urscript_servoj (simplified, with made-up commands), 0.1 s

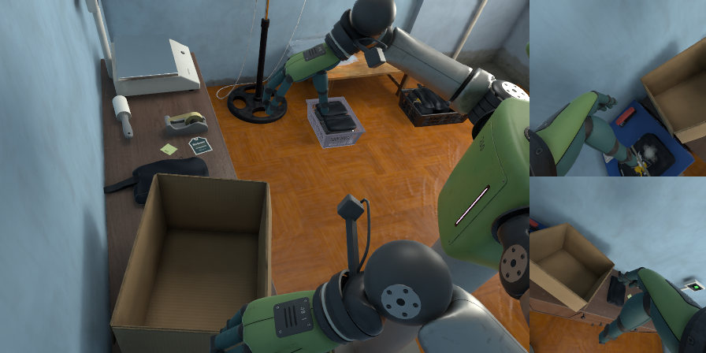R joints 99 21 -62 101 72 -100 55, 507 0 471, 0 0 -100, 94 34 0, 96, tips 15 -12 123, 21 106 124, 4 106 125, -13 107 122, -28 104 102. L joints 2 104 22 112 87 -81 46, 453 452 442, 0 0 -100, -94 -34 0, 96, tips 15 12 123, 21 -106 124, 4 -106 125, -13 -107 122, -28 -104 102. Camera 462 607 925, 10 -66 -74, -96 -25 9
right: servoj([1.7309, 0.3696, -1.0781, 1.7679, 1.2606, -1.7441, 0.9596])
right: rq_move(0)
right: set_thumb([0.015, -0.012, 0.123])
right: set_index([0.021, 0.106, 0.124])
right: set_middle([0.004, 0.106, 0.125])
right: set_ring([-0.013, 0.107, 0.122])
right: set_little([-0.028, 0.104, 0.102])
left: servoj([0.0436, 1.8184, 0.3919, 1.9584, 1.5097, -1.4150, 0.8065])
left: rq_move(0)
left: set_thumb([0.015, 0.012, 0.123])
left: set_index([0.021, -0.106, 0.124])
left: set_middle([0.004, -0.106, 0.125])
left: set_ring([-0.013, -0.107, 0.122])
left: set_little([-0.028, -0.104, 0.102])

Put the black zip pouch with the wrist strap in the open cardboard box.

right: servoj([1.7152, 0.3798, -1.0838, 1.7668, 1.2488, -1.7299, 0.9468])
right: set_thumb([0.015, -0.006, 0.124])
right: set_index([0.021, 0.100, 0.125])
right: set_middle([0.004, 0.100, 0.125])
right: set_ring([-0.013, 0.101, 0.122])
right: set_little([-0.028, 0.100, 0.104])
left: servoj([0.0415, 1.8206, 0.3925, 1.9582, 1.5110, -1.4129, 0.8077])
